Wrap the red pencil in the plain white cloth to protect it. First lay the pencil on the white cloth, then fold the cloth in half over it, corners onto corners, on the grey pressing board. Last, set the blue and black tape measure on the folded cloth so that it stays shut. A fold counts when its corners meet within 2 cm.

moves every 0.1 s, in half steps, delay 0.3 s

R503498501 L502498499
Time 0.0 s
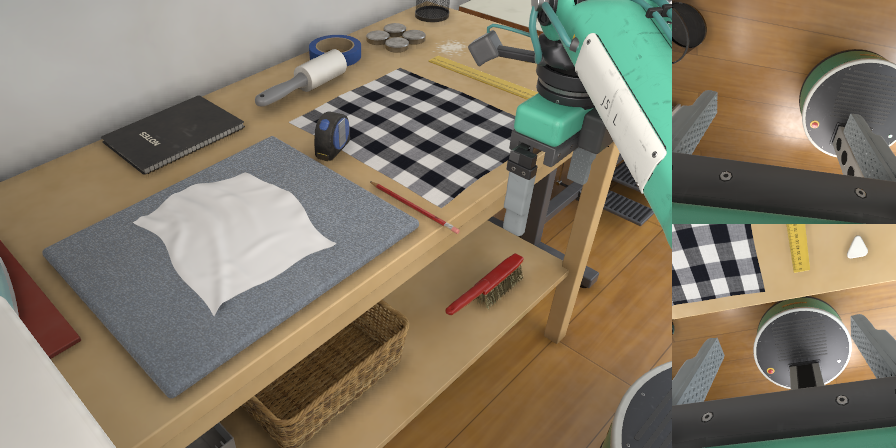C539 R592577498500600500573500568110e679531534 L551601380500600501573500569110e568567291

hold
R504498498
L500500500500498500500
L496502502
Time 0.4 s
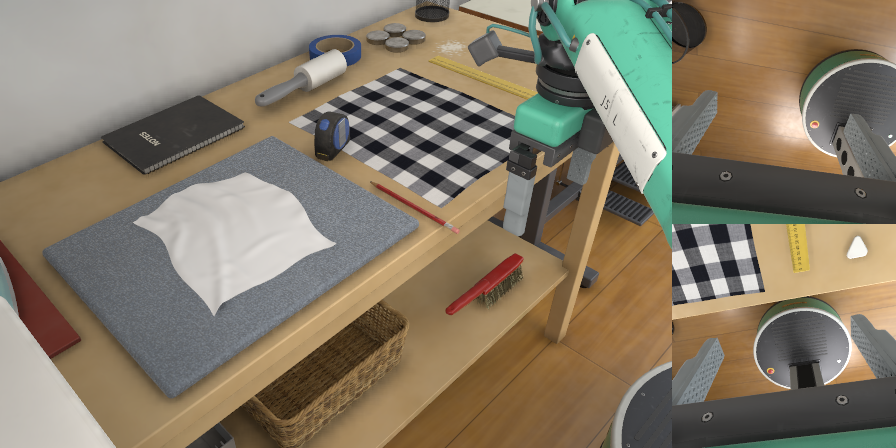C539 R592577498500600500573500568110e678531534 L551601380500600501573500569110e568567291

L494502501503496501500e499510503
L492504502504496500500e503518501
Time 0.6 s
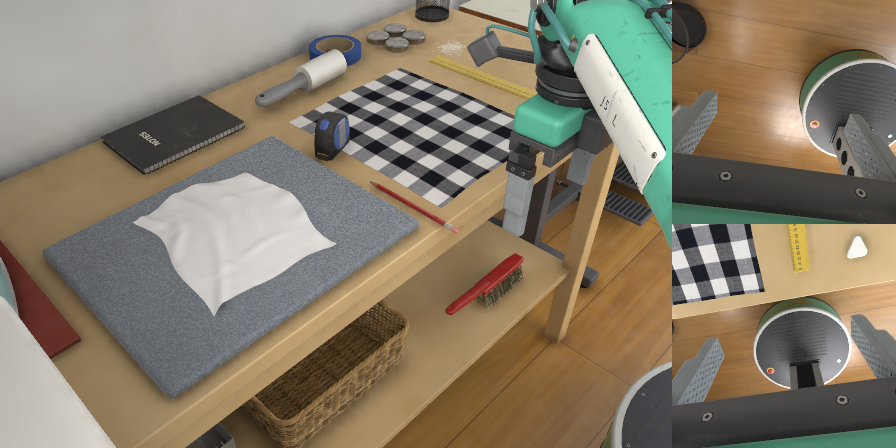C539 R592577498500600500573500568110e678531534 L551601380500600501572499569110e568567290

L489506501504494500500e503516501
L487506501503494501500e499512503
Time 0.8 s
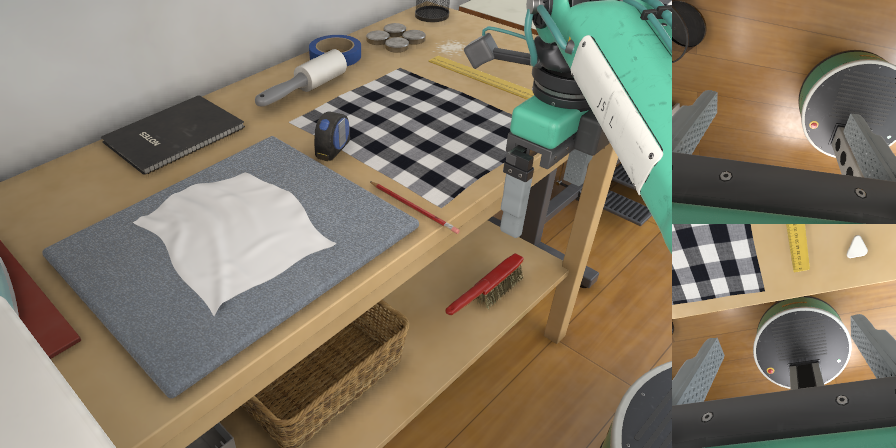C539 R592577498500600500573500568110e679531534 L550602380500600501572499570110e568568291

L488510503504494498500e498518505
R503498501 L486510507504494498500e496518506
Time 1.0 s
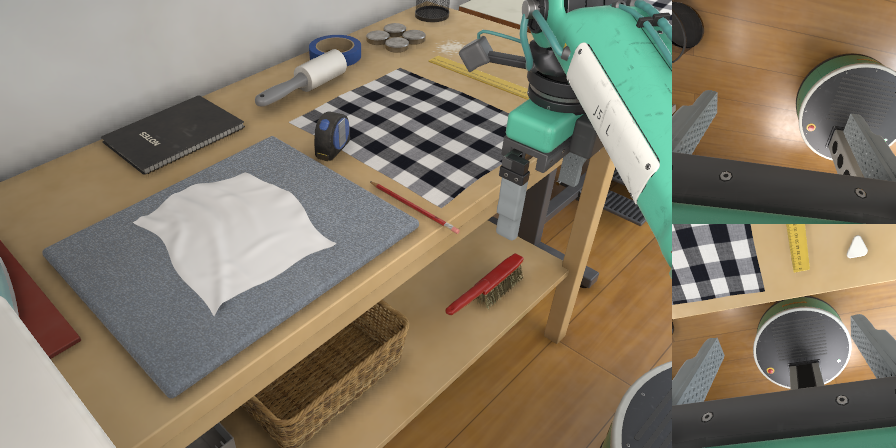C539 R592577498500600500573500568110e678530534 L548603380500600503570498571110e569570291

L484512508504494500500e497522508
L482514508506494499500e498526510
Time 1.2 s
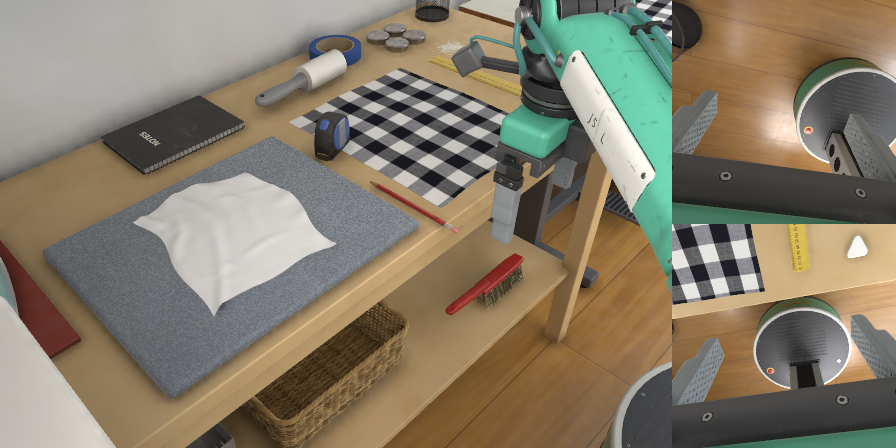C539 R592577498500600500573500568110e679531534 L547604380500600504569497573110e569572291

L482516513506494499500e496528511
L481518516506494499500e494528516
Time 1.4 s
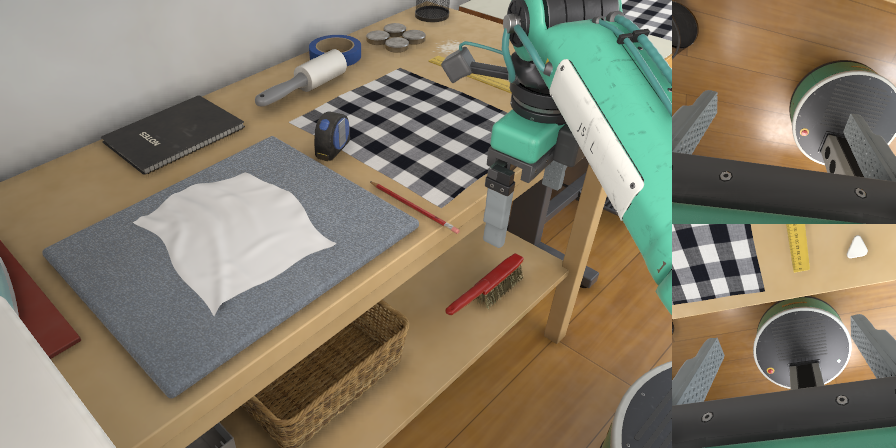C539 R592577498500600500573500568110e679531534 L545606381501600506567495574110e568575292

L481518520505494497500e491528518
L482520524505494497500e489530523
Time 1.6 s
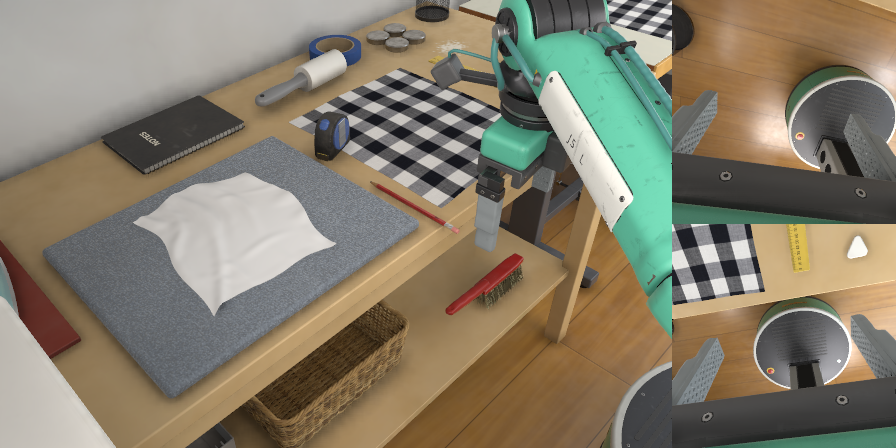C539 R592577498500600500573500568110e679531534 L543608382501600508565493575110e568578293

L482520528506496499500e488532526
L481520531504496500500e483528530
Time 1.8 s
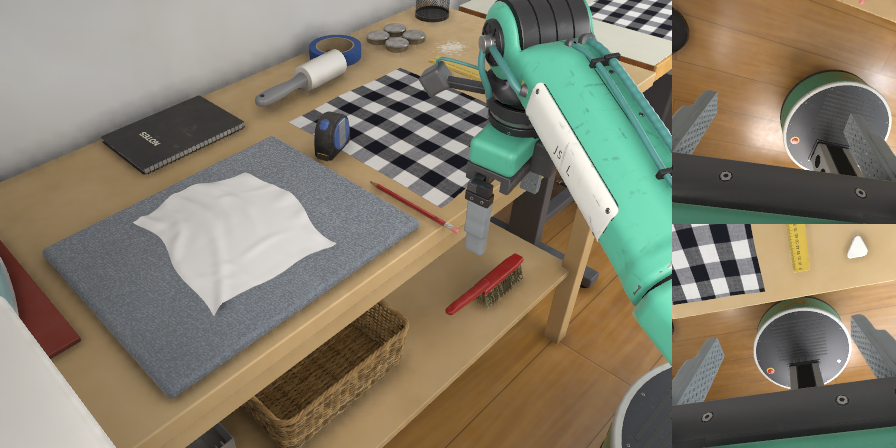C539 R592577498500600500573500568110e679531534 L540610384502599510564491577110e567581295

L483518534504498500500e482528533
L483518539504500500500e481528535
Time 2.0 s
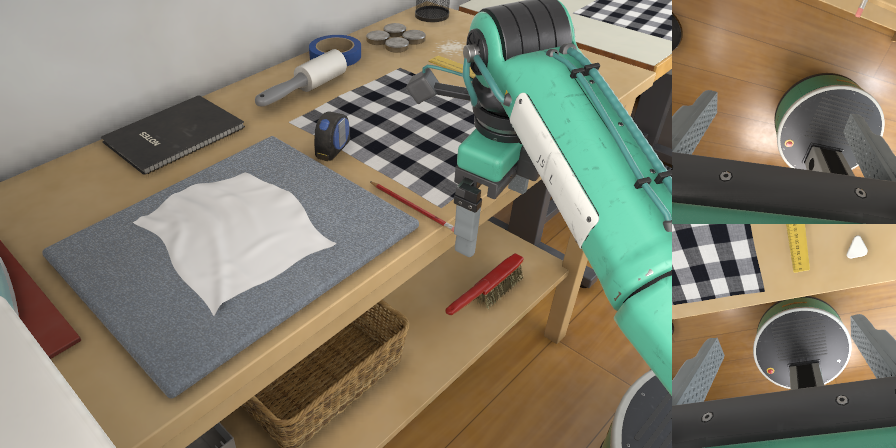C539 R592577498500600500573500568110e679531534 L538612387503599512562489577110e566585297

L485516543504500500500e478526539
L484516547503500501500e476524542
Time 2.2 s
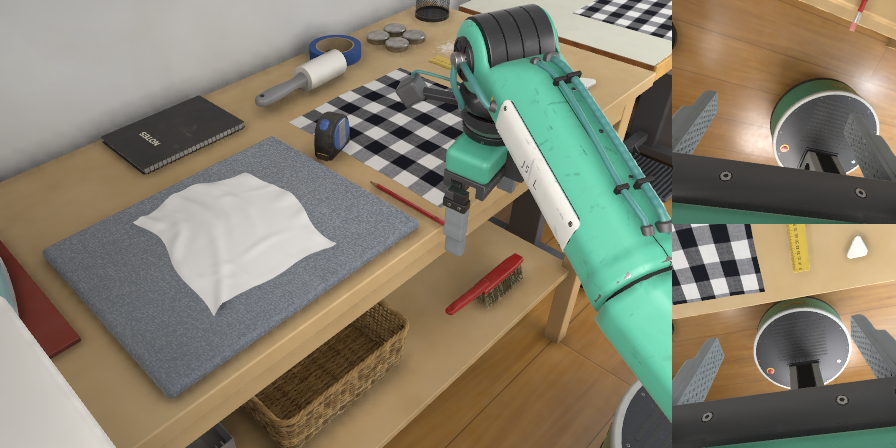C539 R592577498500600500573500568110e679531534 L536615391503599514562488578110e564588300

L486512551504502503500e475520545
L487508552e475516545
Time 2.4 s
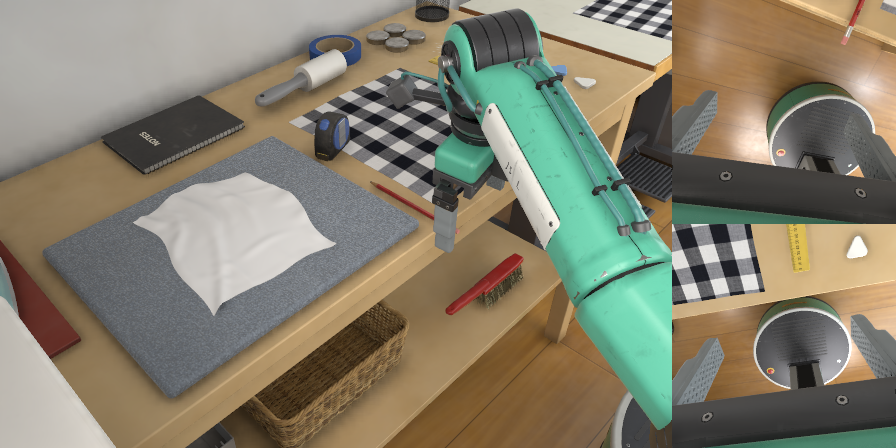C539 R592577498500600500573500568110e679531534 L534617396503599515562486578110e562591304

L487506552502504504500e473512550
L487504552503504505500e475510549
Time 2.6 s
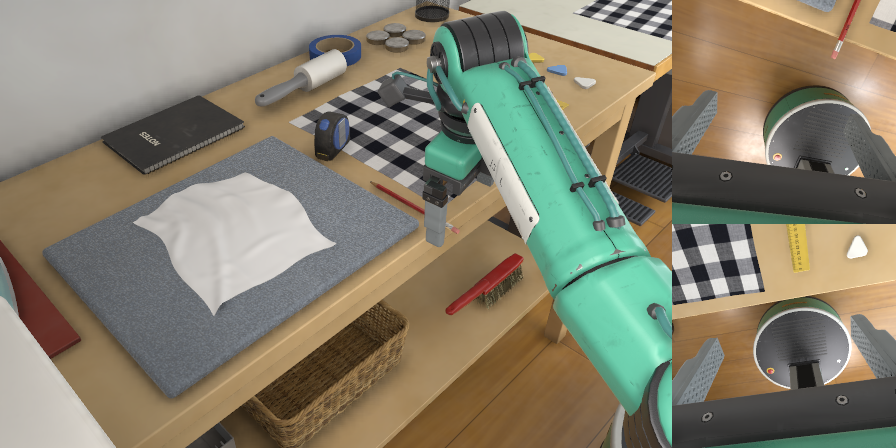C539 R592577498500600500573500568110e679531534 L532618401503599516562486577110e560593309

L490502553501506506500e475506549
L489500552501506506500e475502549
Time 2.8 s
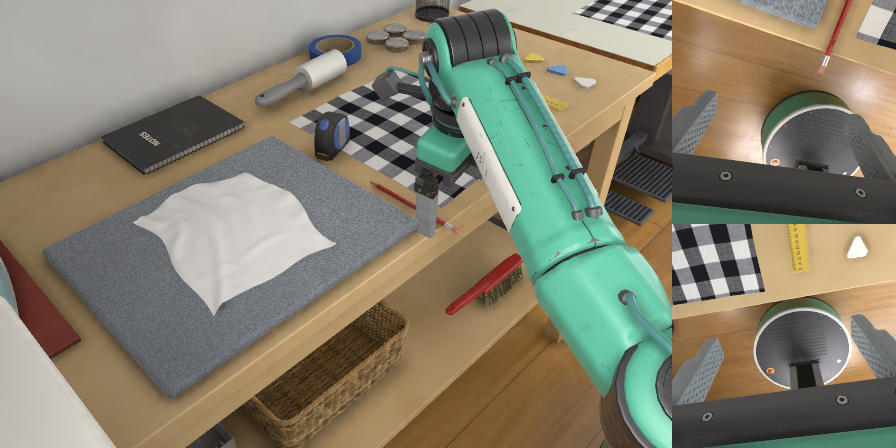C539 R592577498500600500573500568110e679531534 L530619407502599516563486576110e557594314

L490496549499504507500e475500547
L491494546499504507500e475492545
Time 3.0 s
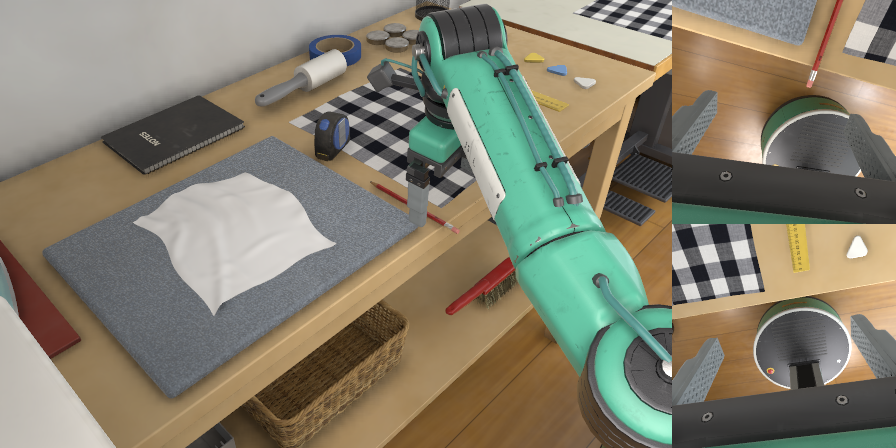C539 R592577498500600500573500568110e679531534 L529620413500599516565488575110e554594319

L492492544499504507500e476490544
L492490539499504507500e480492542
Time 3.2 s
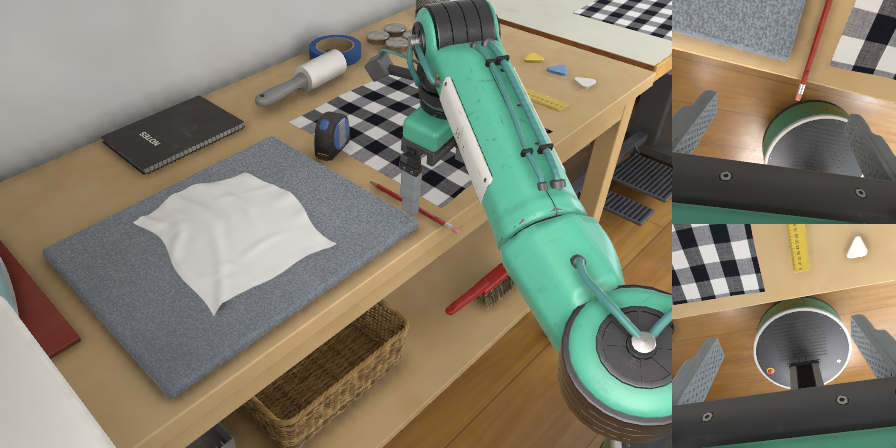C539 R592578498500600500573500568110e679531534 L527620418498599516567489574110e551594324

L492490535497504508500e482490537
L493490532497504508500e483488534
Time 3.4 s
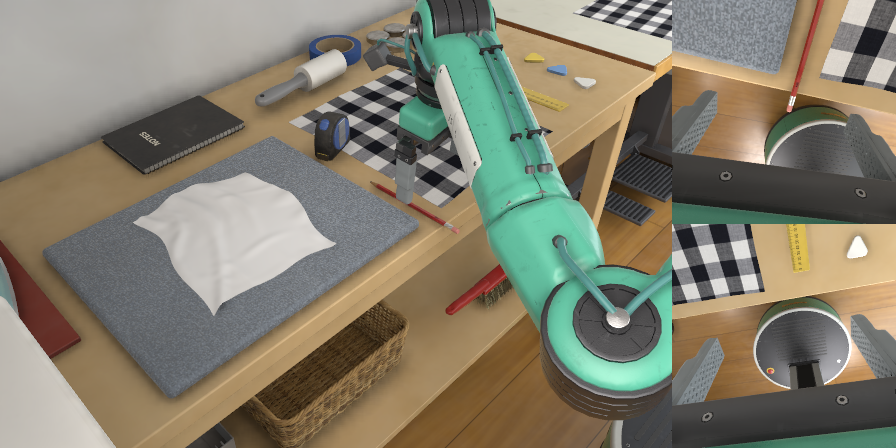C539 R592577498500600500573500568110e679531534 L526619423496599515568492573110e549593328

L494490529499504507500e485488529
L496490524499504507500e488490526
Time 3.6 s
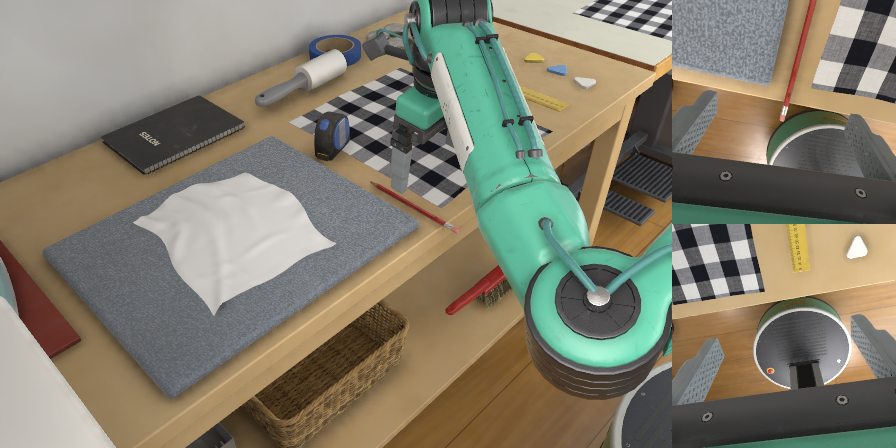C539 R592577498500600500573500568110e679531534 L525619427494599514569494572110e547592332

L495490518e490492522
L498492514500502504500e493494519
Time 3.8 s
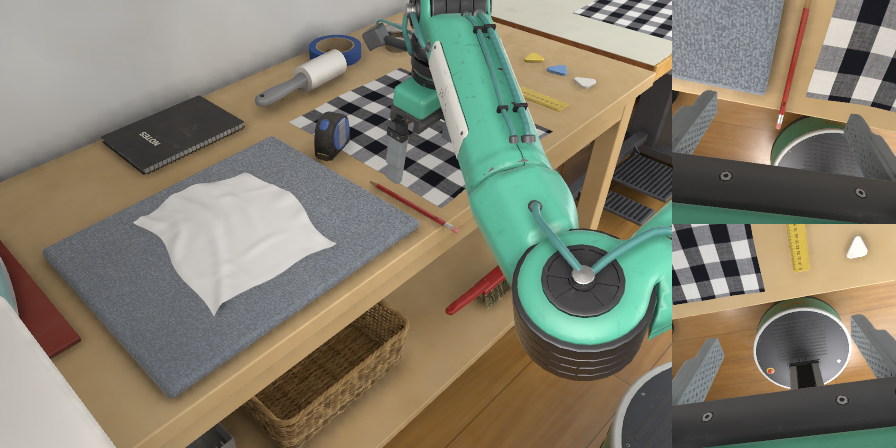C539 R592578498500600500573500568110e679531534 L524618430491599513571497571110e545590335

L499494512e494494516
L501494506499500503500
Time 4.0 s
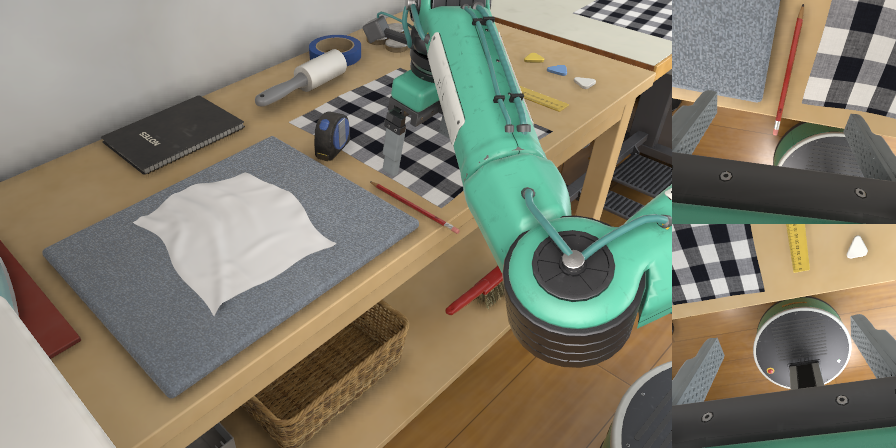C539 R592577498500600500573500568110e679531534 L523617432490599513571498570110e544589337

hold
hold
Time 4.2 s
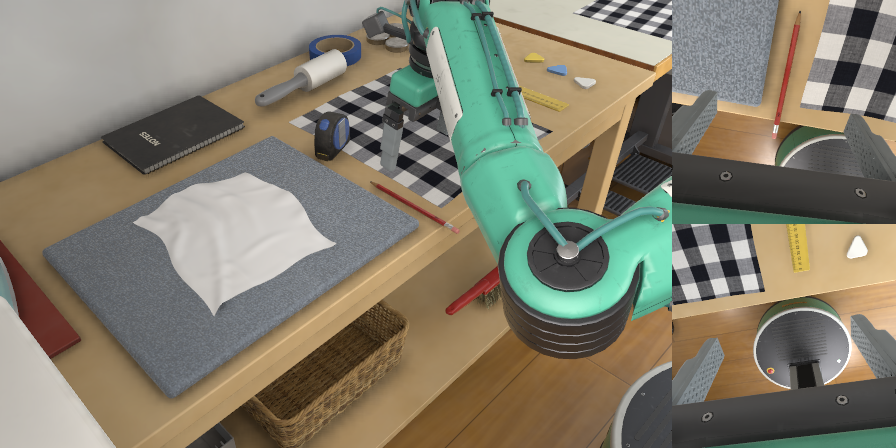C539 R592577498500600500573500568110e679531534 L523617434489599513572499570110e544589338

hold
hold
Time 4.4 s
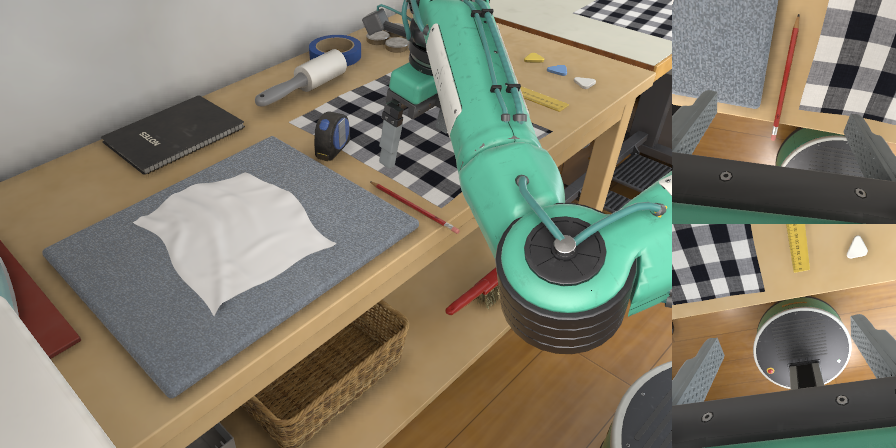C539 R592577498500600500573500568110e679531534 L523616434488598512572500570110e544588339

hold
L504496500
L506496499
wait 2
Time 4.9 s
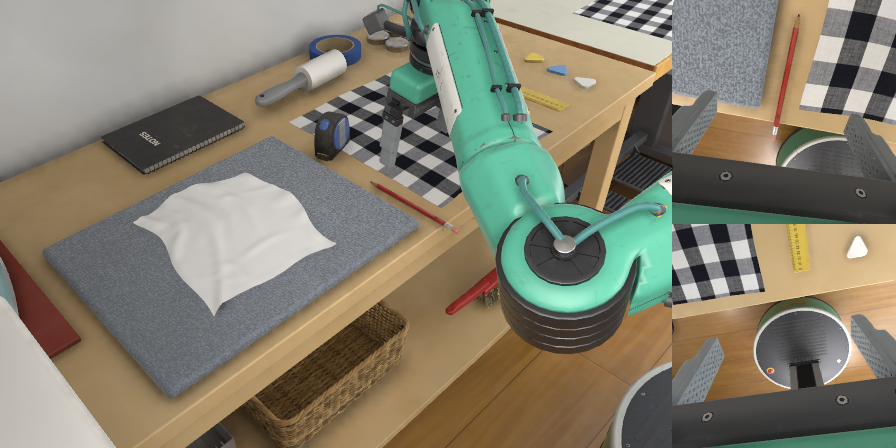C539 R592577498500600500573500568110e679531534 L523616434488598512572500570110e544588338

hold
L503508501500502500485
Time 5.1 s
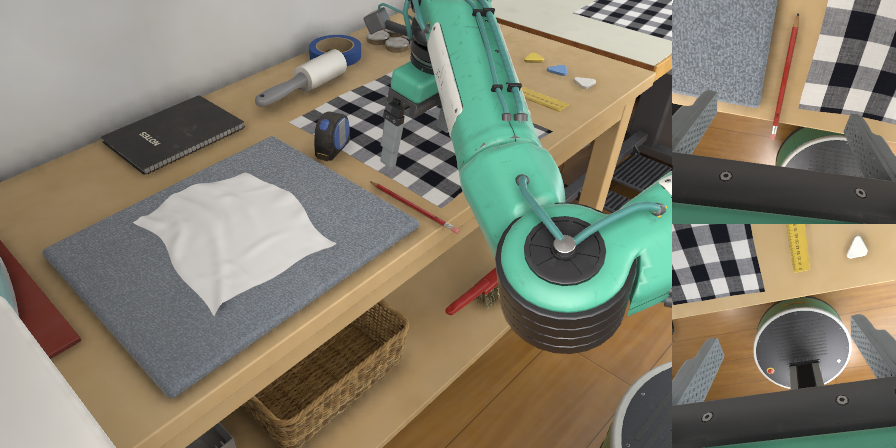C539 R592577498500600500573500568110e679531534 L523616434488598512572500570110e544588338

L503520501500502500460
L502532499500500500463
L502538499500500500460
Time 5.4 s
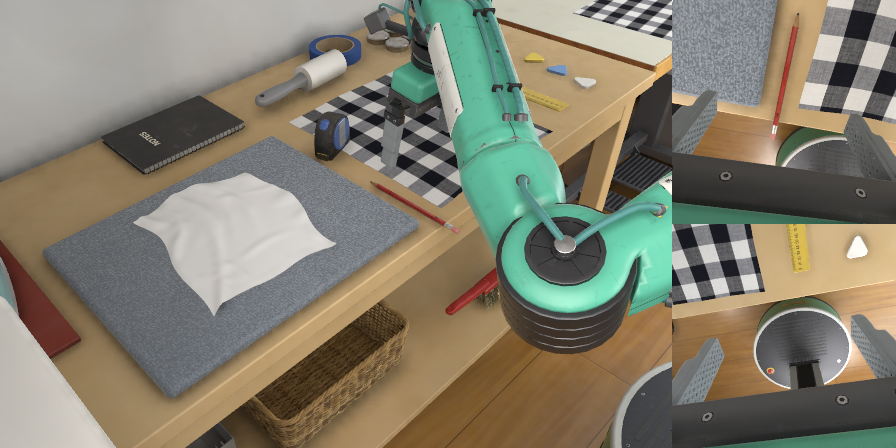C539 R592577498500600500573500568110e679531534 L523616434488598512572500570110e544588338

L502542499500500500474
L503544501501500502474
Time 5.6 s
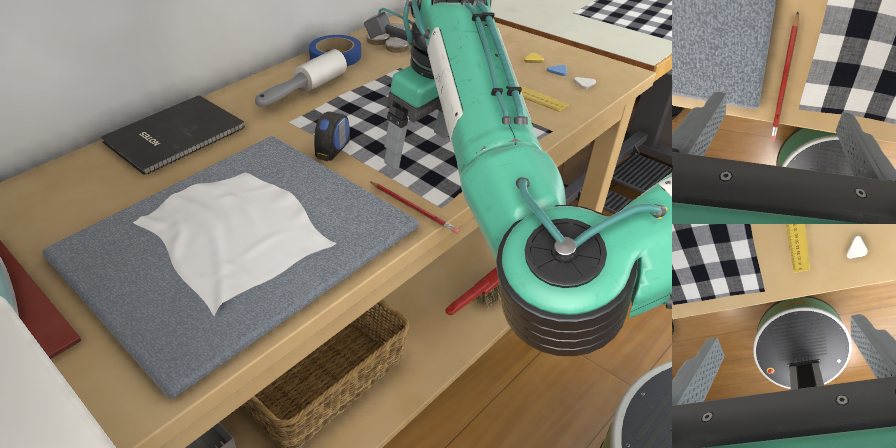C539 R592577498500600500573500568110e679531534 L523619434488599512572500569074e544589338

L503552501
L503556501
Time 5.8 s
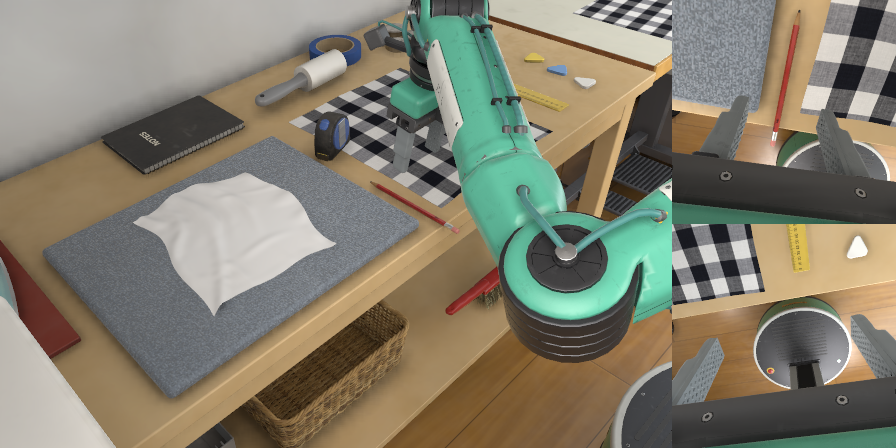C539 R592577498500600500573500568110e679531534 L523624434488599512572500569044e545591337

L504548498
L502532499
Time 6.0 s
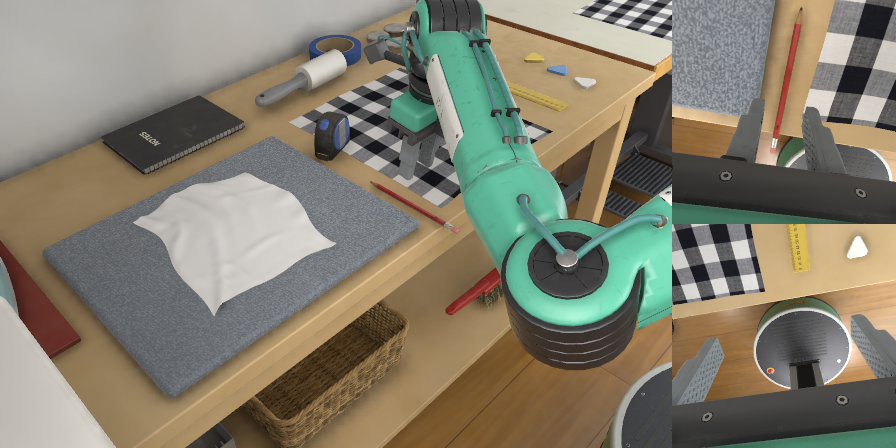C539 R592577498500600500573500568110e679531534 L523629434488598513572500569022e546592336

L502516499
hold
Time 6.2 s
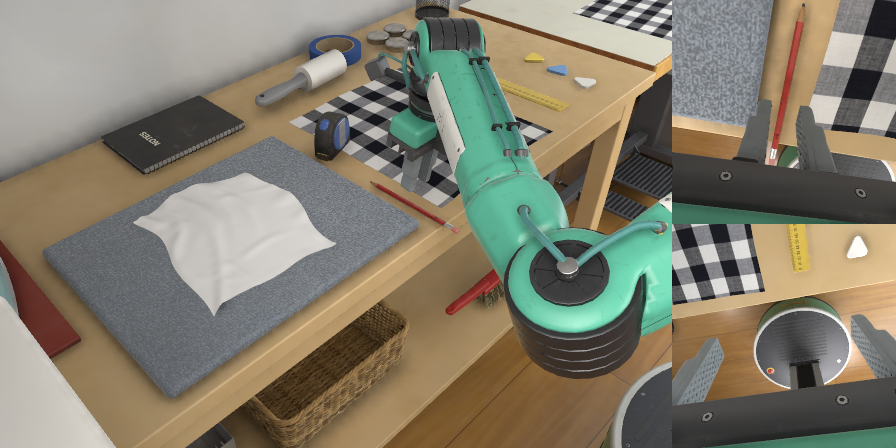C539 R592577498500600500573500568110e679531534 L523635434488598512572500569022e547594336

hold
hold
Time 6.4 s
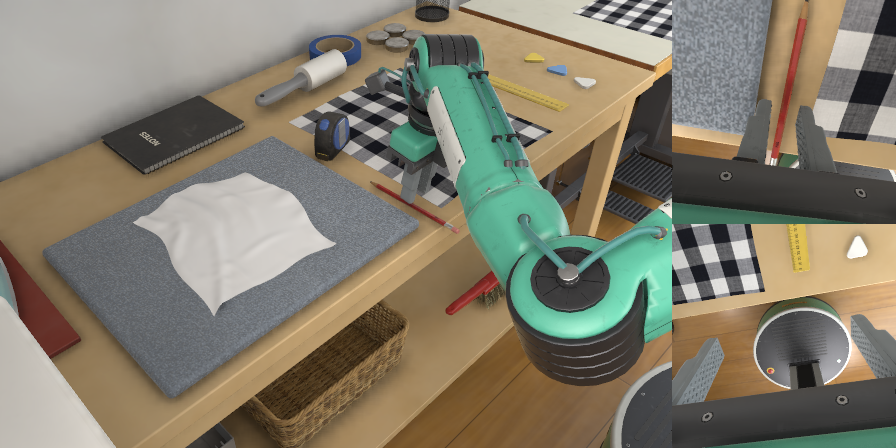C539 R592577498500600500573500568110e679531534 L523638434488598512572500569022e547595336

L503498501
L505504502
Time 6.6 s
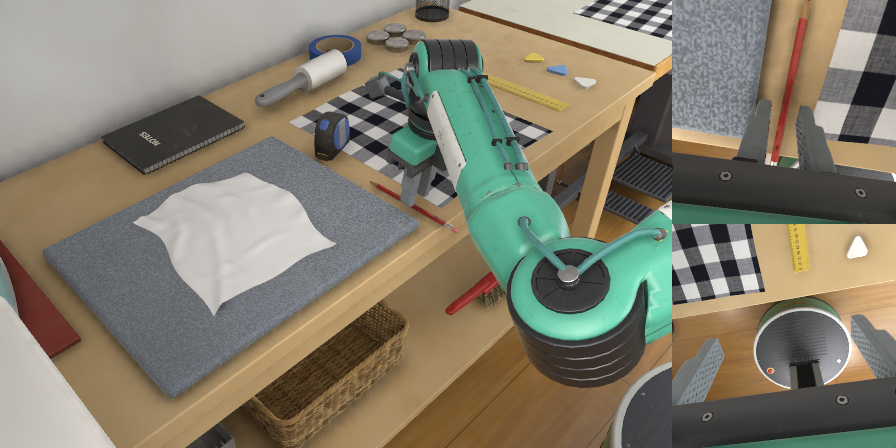C539 R592577498500600500573500568110e679531534 L523639434488598512572500569022e547595336

L506508504
L506510504
L505508502
L504508500
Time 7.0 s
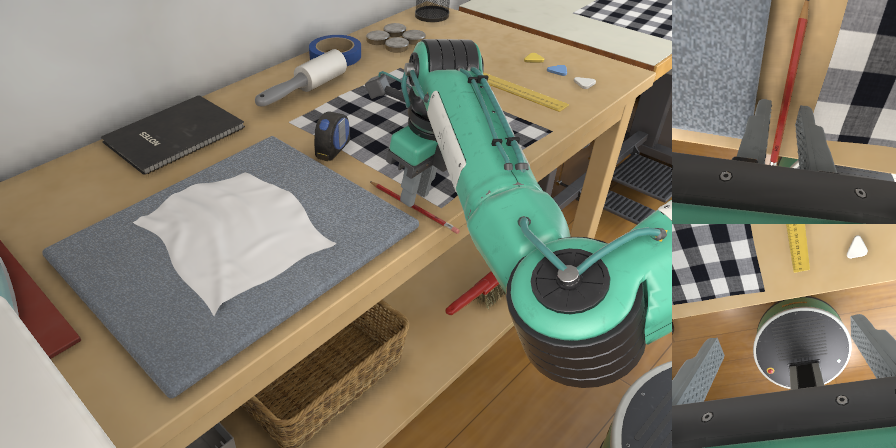C539 R592577498500600500573500568110e679531534 L523640434488598512572500569022e547596336

L502510499
L502510499
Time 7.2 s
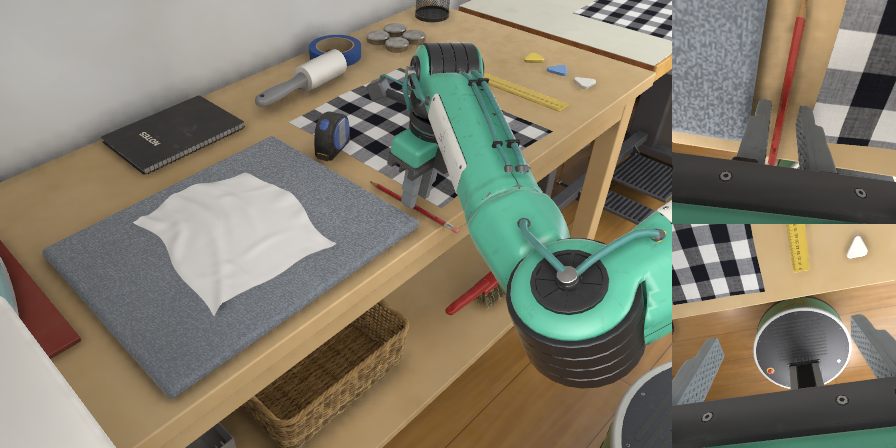C539 R592577498500600500573500568110e679531534 L524641435488598512572500569022e547596336

L503508501
L503508501
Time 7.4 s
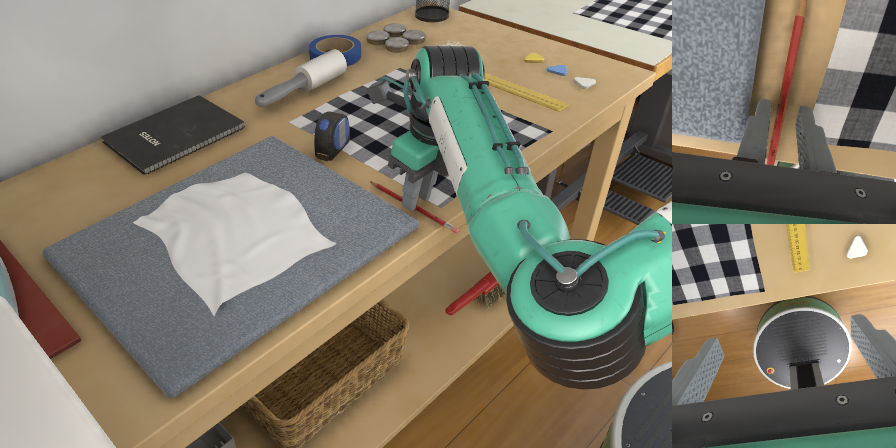C539 R592577498500600500573500568110e679531534 L524642435488598512572500569022e548596336

L503510501
L502498499
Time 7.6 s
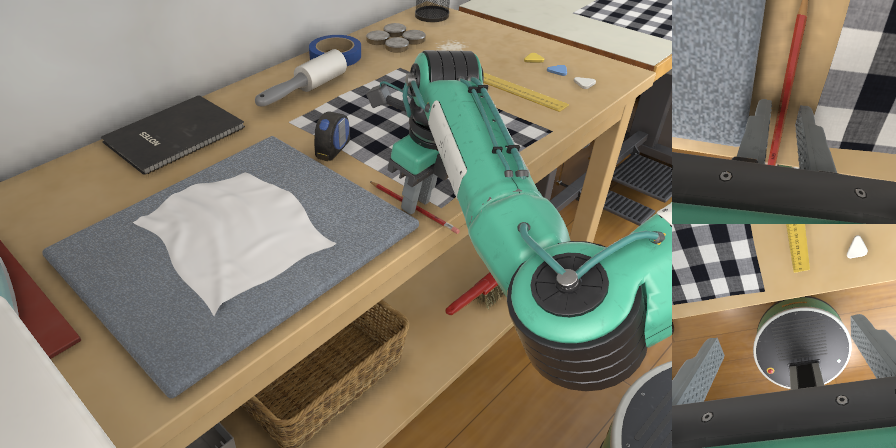C539 R592577498500600500573500568110e679531534 L524643435488598512572500569022e548597336

hold
hold
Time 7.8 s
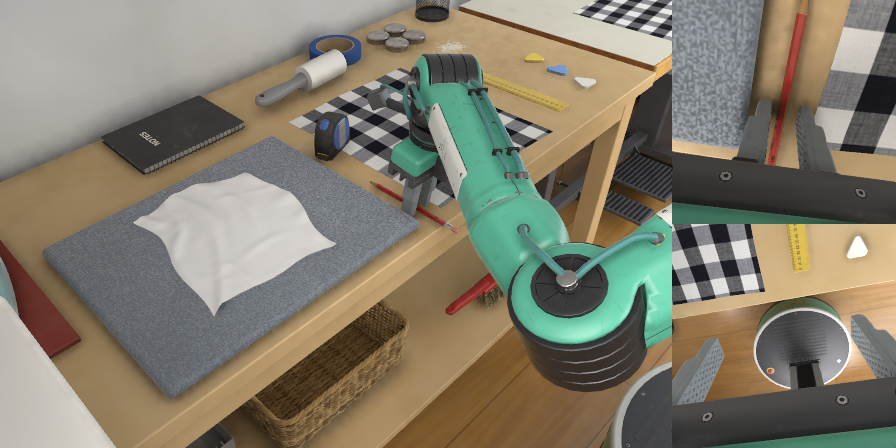C539 R592577498500600500573500568110e678531534 L524644435488598513572500569022e548597336

L503498501500500500500
hold
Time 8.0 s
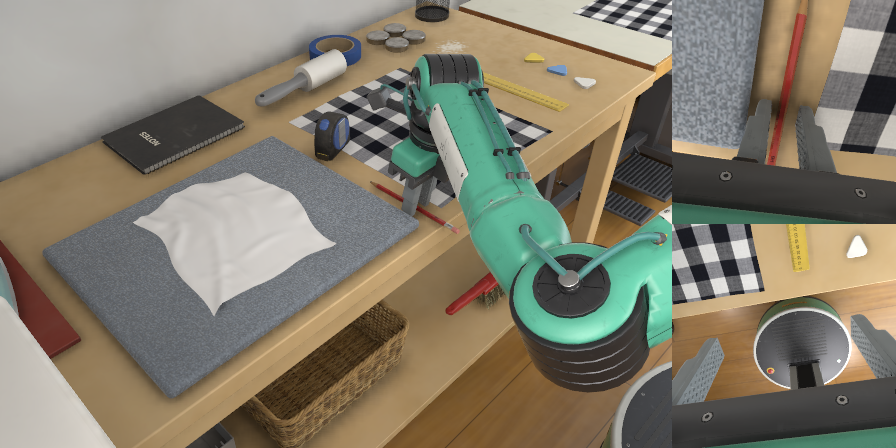C539 R592577498500600500573500568110e678531534 L524644435488598512572500569022e548597336

hold
L503498501500500500478
hold
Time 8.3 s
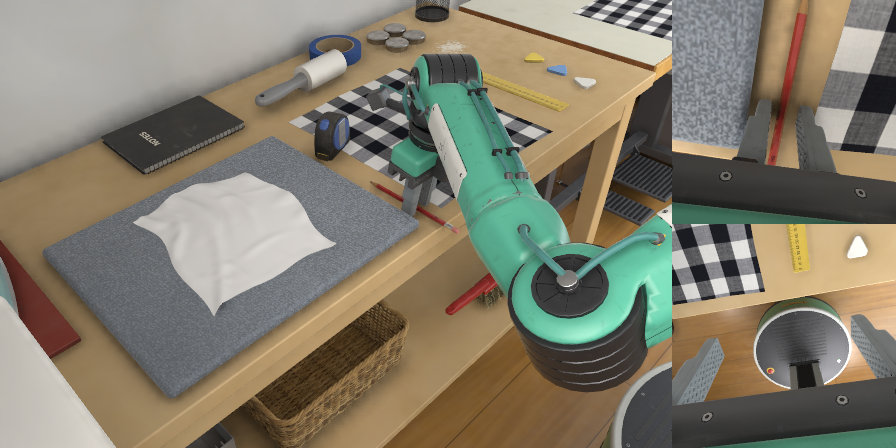C539 R592577498500600500573500568110e678531534 L524644435488599512572500569022e548597336

L502496499
L502496499
hold
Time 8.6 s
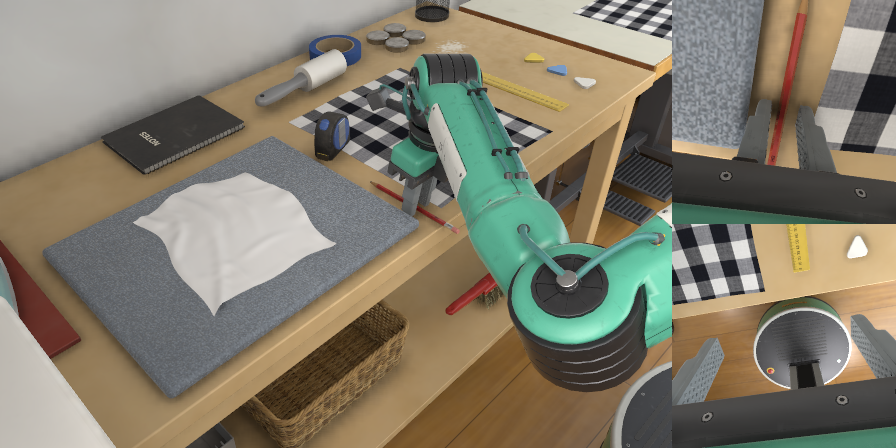C539 R592577498500600500573500568110e678531534 L524644435488599512572500569008e548597336

hold
L503474501
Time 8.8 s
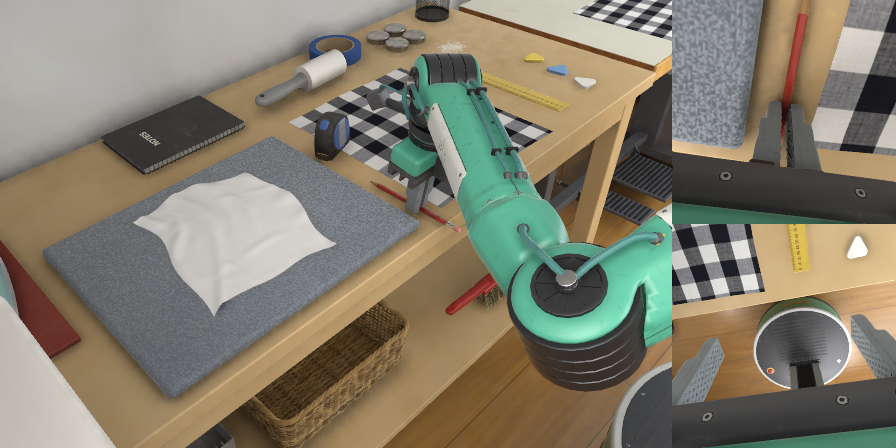C539 R592577498500600500573500568110e679531534 L524644435488599512572500569006e548597336

L497450499
L471438494500502500500
L441446488500504500500
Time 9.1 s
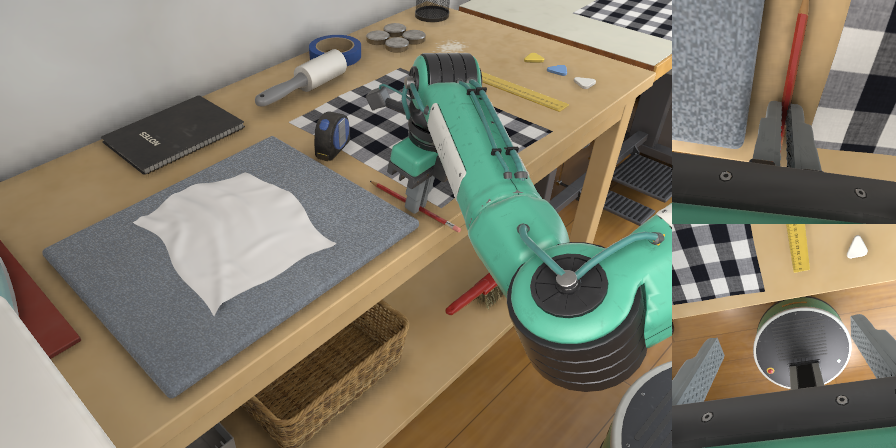C539 R592577498500600500573500568110e679531534 L524644435488599512572500569006e548597336

L415466483
L400486480501504502500
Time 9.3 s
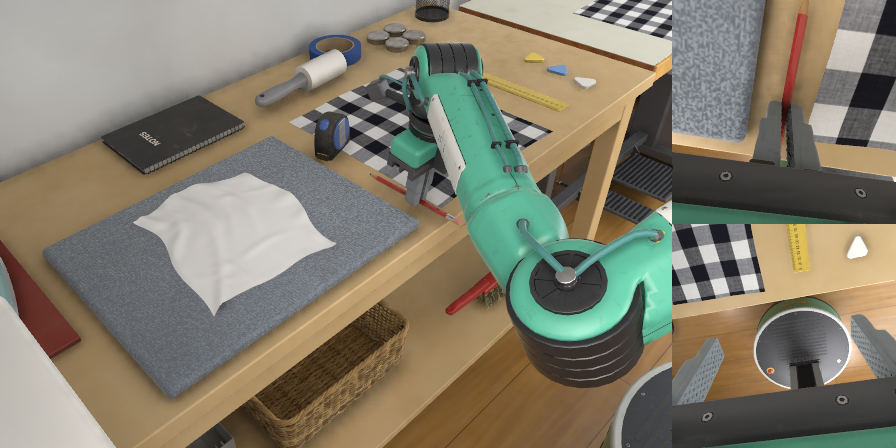C539 R592577498500600500573500568110e679531534 L523637435488599513572500569006e547594337

L393496479501504502500
L393496479501504502500
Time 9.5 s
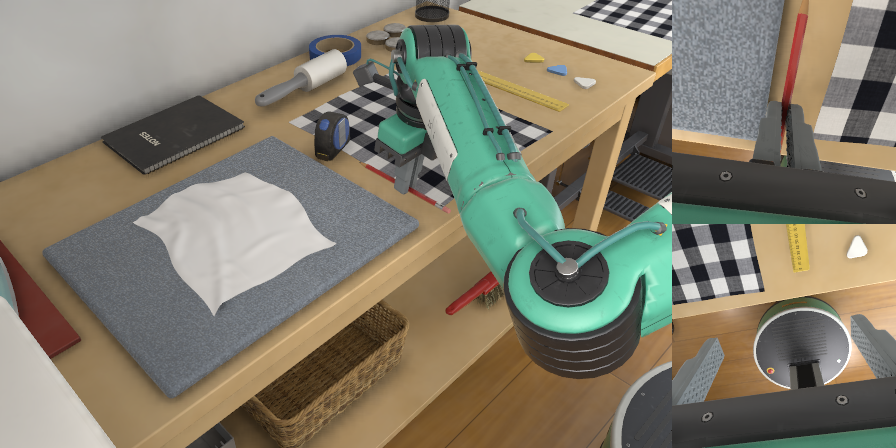C539 R592577498500600500573500568110e679531534 L515632433489599513574500568006e545592337

L396496480501504502500
L394496481501504502500
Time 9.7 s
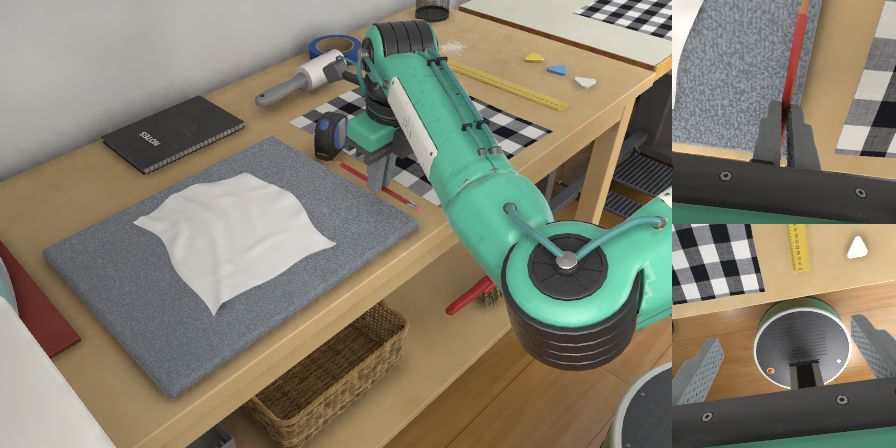C539 R592577498500600500573500568110e679531534 L504632431489599513575499567006e545591338

L394498481499504503500
L396498480499504503500
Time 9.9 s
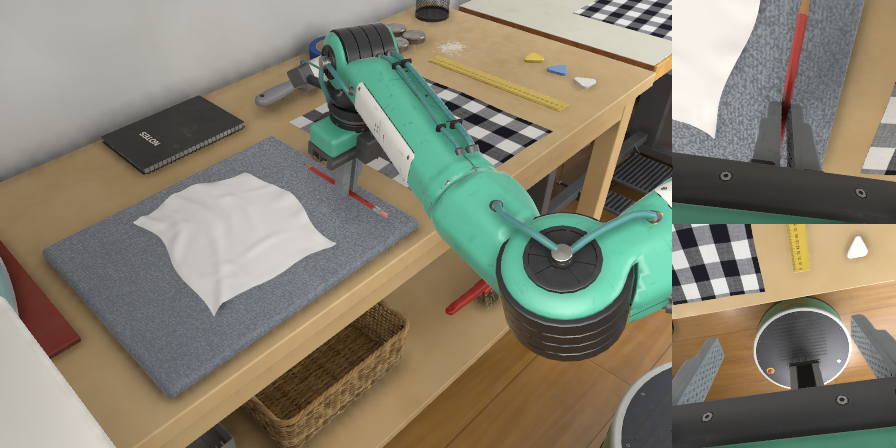C539 R592577498500600500573500568110e679531534 L492632429490599514576499566006e544590341

L403506481
L415516484499502503500
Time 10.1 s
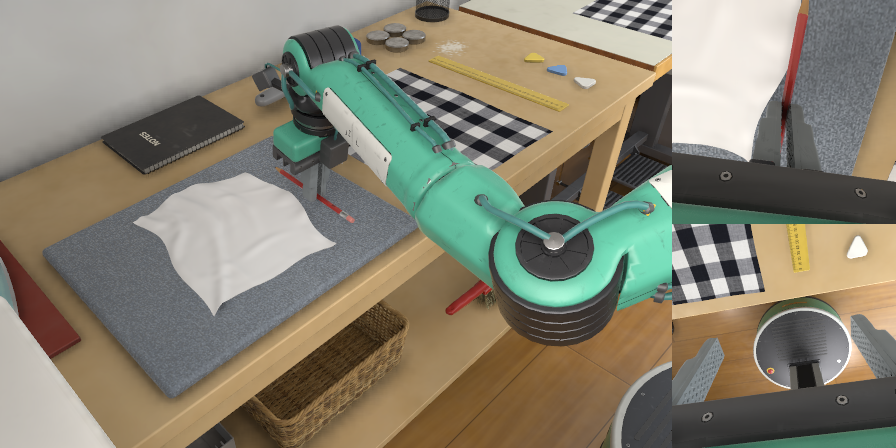C539 R592577498500600500573500568110e679531534 L481632427490599514577499564006e542589346

L449524491
L483524497
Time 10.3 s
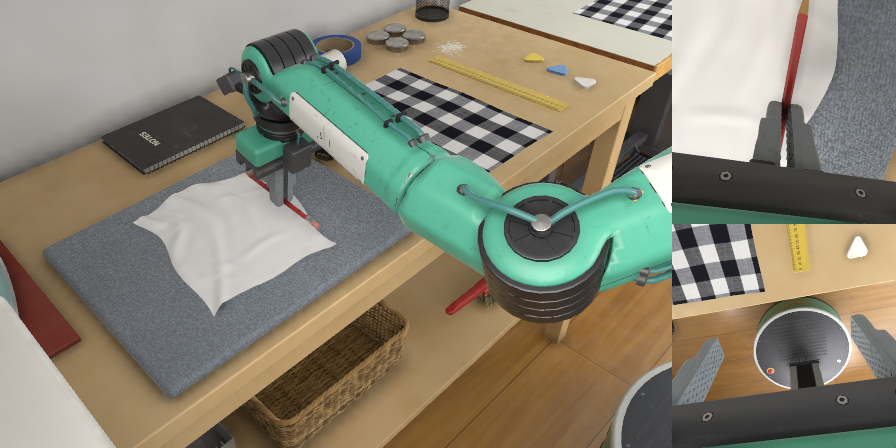C539 R592577498500600500573500568110e679531534 L470632424490599514578499563006e541588352

L502516499
L504504498501500502500
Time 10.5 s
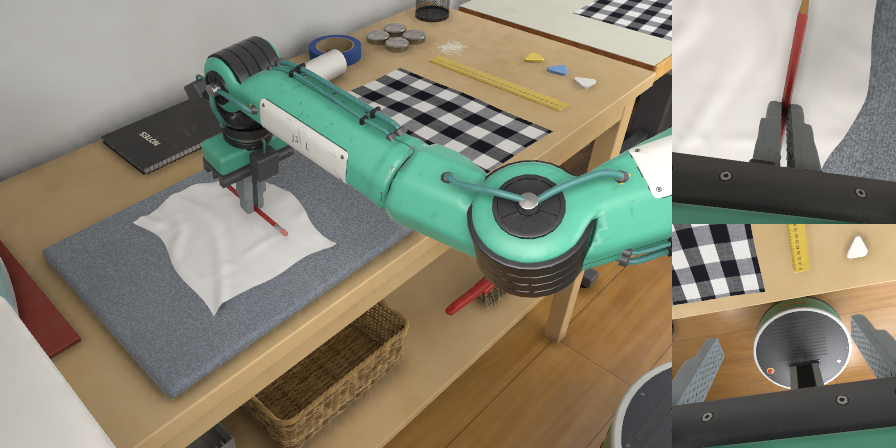C539 R592577498500600500573500568110e679531534 L462635423490599514578499563006e540587357

hold
hold
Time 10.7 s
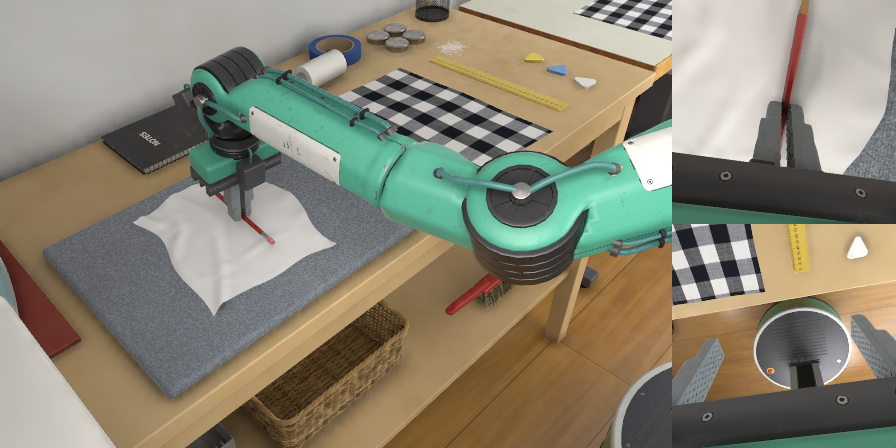C539 R592577498500600500573500568110e679531534 L461637423489599513578500563006e540588357

hold
hold
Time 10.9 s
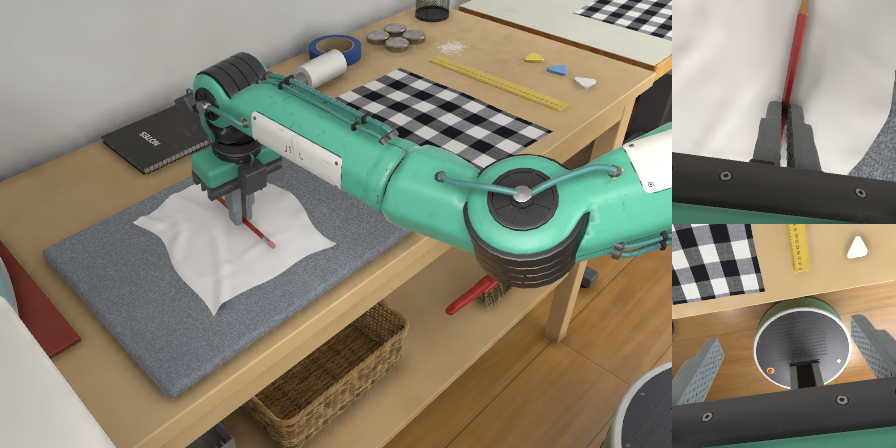C539 R592577498500600500573500568110e679531534 L461638423489598514578500563006e540588357

hold
L503496501
hold
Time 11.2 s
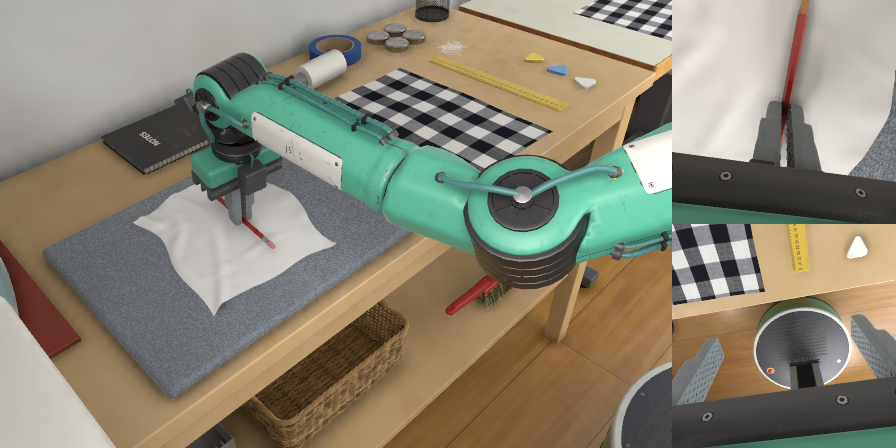C539 R592577498500600500573500568110e679531534 L461638423489598514578500563006e540588357

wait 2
L505502497
L505506496500500500511
L503506496
hold
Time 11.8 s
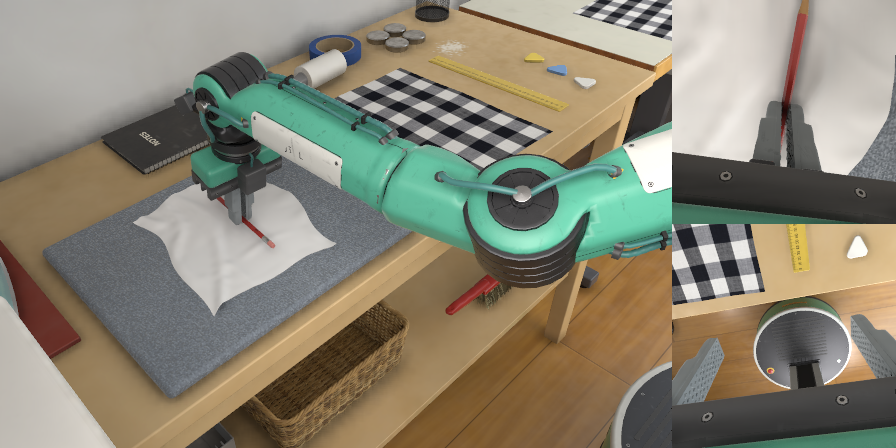C539 R592577498500600500573500568110e679531534 L461638423489598514578500563006e540588357

hold
hold
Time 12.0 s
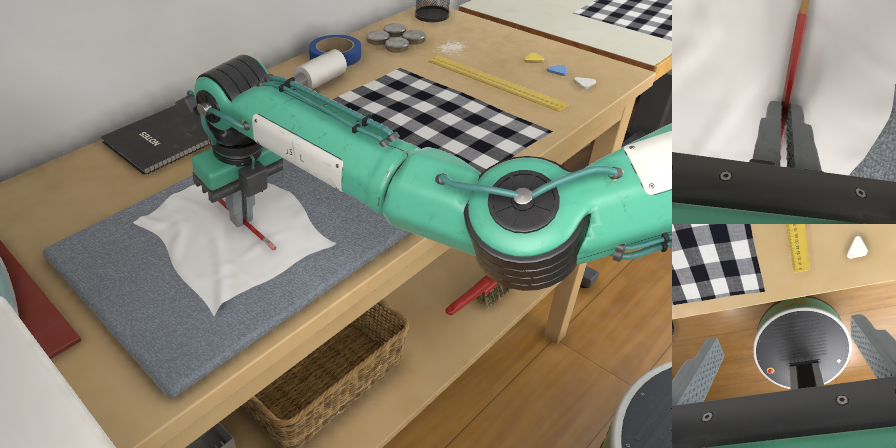C539 R592577498500600500573500568110e679531534 L461639422489598514578500563017e541589357

L504496498
hold
